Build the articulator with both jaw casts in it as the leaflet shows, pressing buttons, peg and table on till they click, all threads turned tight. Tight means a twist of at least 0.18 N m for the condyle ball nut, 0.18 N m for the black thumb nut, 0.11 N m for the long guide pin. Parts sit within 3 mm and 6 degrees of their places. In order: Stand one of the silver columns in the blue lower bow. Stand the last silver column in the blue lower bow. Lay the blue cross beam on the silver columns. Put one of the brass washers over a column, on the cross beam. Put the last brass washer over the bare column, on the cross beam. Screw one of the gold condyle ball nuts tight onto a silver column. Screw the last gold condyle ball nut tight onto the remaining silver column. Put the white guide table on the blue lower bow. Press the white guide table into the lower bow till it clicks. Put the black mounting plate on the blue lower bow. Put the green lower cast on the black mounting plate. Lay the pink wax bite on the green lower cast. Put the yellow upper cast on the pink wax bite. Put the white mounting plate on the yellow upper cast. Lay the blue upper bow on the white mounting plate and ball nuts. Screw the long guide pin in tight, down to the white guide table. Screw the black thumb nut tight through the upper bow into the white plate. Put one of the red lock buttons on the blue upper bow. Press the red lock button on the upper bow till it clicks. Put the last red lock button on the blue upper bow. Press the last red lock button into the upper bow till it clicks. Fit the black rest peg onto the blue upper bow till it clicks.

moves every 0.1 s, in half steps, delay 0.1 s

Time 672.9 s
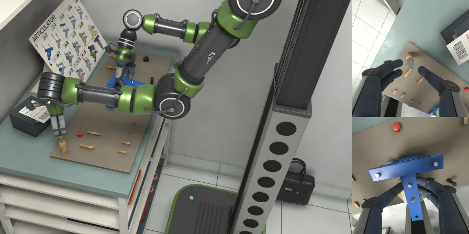C544 R470748559501600502540498592026t500478645i512519647m488522646e564693570 L423746486500600500469500595031t500525646i512476647m488476647e515686464

R502484502t500500499i500502500m500502500 L502530502
R503466504t500499500i500502500m500503500 L502522502t500496500i500505500m500505500
R505452513t500499500i500502500 L502512500t500495500i500506500m500506500
R510450529500498500500i500503500m500501500 Lt500495500i500506500
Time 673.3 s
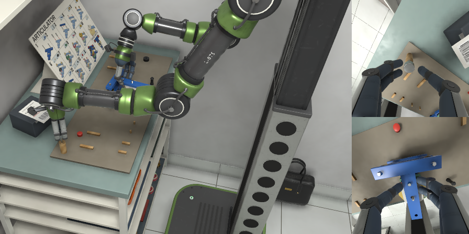C544 R470746559501600501540498592029t500476645i512521647m488524646e564693570 L423751486500600500469500595030t500524646i512477647m488477647e514686464

R519460563500494500500t500499500i500503500 Lt500495500i500506500m500506500
R527476599500492500500 Lt500497500i500502500m500502500
R534498632498490500500 Lt500496499i500504499m500504499
R538514651498488500500 Lt500492497i500507497m500507497
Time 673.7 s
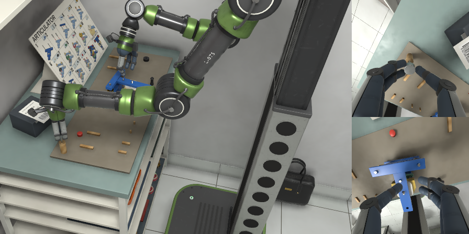C544 R472739567500600501538499592032t500475645i512524647m488525646e564693571 L423752486500600500469500595018t500518646i512483647m488483647e514686464

R542530661500486500500t500499501 Lt500487495i500511496m500510496
R542540663500486500500 Li500510496
R544550662500486500500 Lm500510497
R544556660500486500500
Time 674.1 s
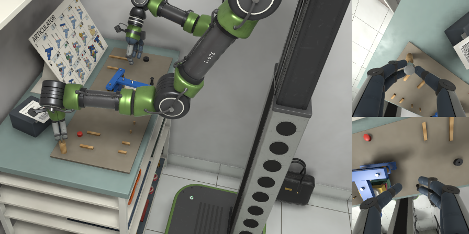C544 R478743591500600500532500595034t500474646i512525647m488525646e563693575 L423752486500600500469500595014t500516645i512485646m488484646e514686464

R542560655500486500500
R539562647502486500500
R533560630502490500500
R529554608502492500500
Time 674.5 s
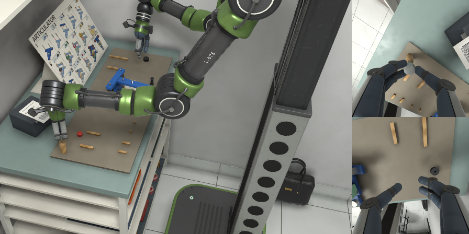C544 R484752616500600499524501597034t500474646i512525647m488525646e558691583 L423752486500600500469500595014t500516645i512485646m488485646e514686464

R523542579
R517530554 L502498500
R510518529
hold
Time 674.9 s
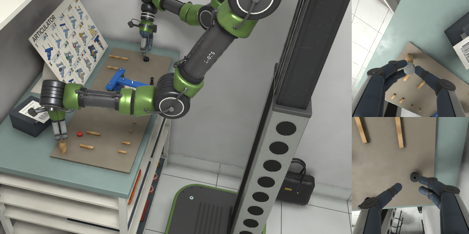C544 R488760631500600499521501598034t500474646i512525647m488525646e554689591 L423752487500600500469500595014t500516645i512485646m488485646e514686464

hold
hold
hold
L502482500
L502464500
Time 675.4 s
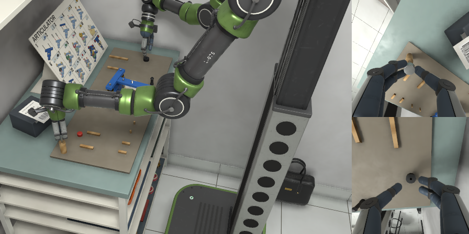C544 R488761633500600500521500598034t500474646i512525647m488525646e553688592 L423752486500600500469500595014t500516645i512485646m488485646e514686464

L502446500
L502438500
L502434500
L504436501
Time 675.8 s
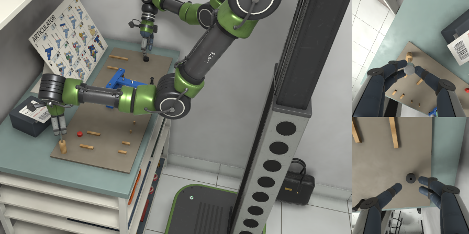C544 R488761633500600500521500598034t500474646i512525647m488525646e553688592 L423745487500600500469500595014t500516645i512485646m488485646e515686464

L514442509
L530450524
L558456551
L585458576
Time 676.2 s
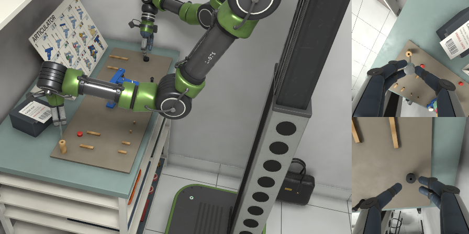C544 R488761633500600500521500598034t500474646i512525647m488525646e553688592 L424736488500600500469500595014t500516645i512485646m488485646e516686464

L606460596500498502500
L619464608
L624468613502496500500
L624472615
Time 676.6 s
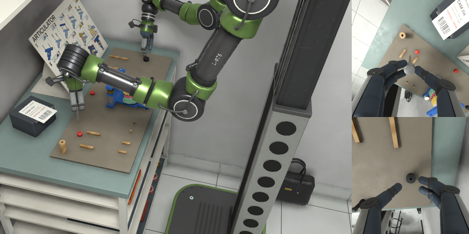C544 R488761633500600500521500598034t500474646i512525647m488525646e553688592 L438730502499600499468500595014t500516645i512485646m488485646e528690467

L624476613
R502498498500498500500 L626478613502498500500
L626480613
L626480615500496500500
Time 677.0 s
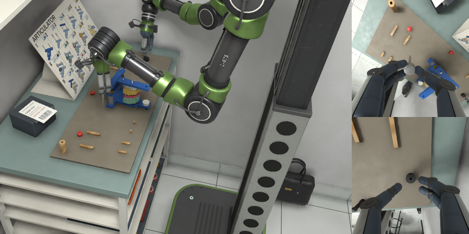C544 R488761633500600500521500598034t500474646i512525647m488525646e553688592 L458726520499600500467500594014t500516645i512485646m488485646e539693468

L626482615
L623484611
L611488601502498500500
L596490586
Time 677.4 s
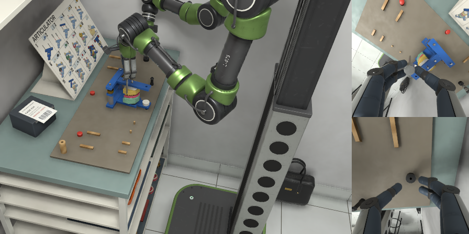C544 R488761633500600500520500598034t500474646i512525647m488525646e553688592 L477723539499600499465501594014t500516645i512485646m488485646e546694468

L575494564
L553496546
L532496524
L517498511
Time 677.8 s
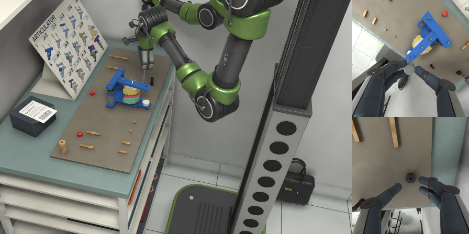C544 R488761633500600500520500598034t500474646i512525647m488525646e553688592 L490722551499600499464500593014t500516645i512485646m488485646e547693470

hold
hold
L502498498
hold
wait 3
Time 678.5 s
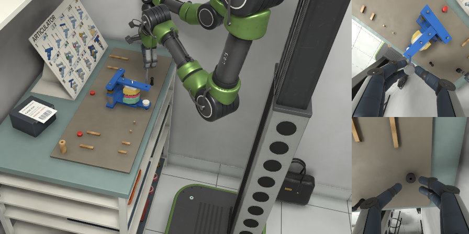C544 R488761633500600500520500598034t500474646i512525647m488525646e553688592 L492722553499600500465500593014t500516645i512485646m488485646e547693470

L501498496
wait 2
L500506492502500498500
L500514488
L500520488
L500522492
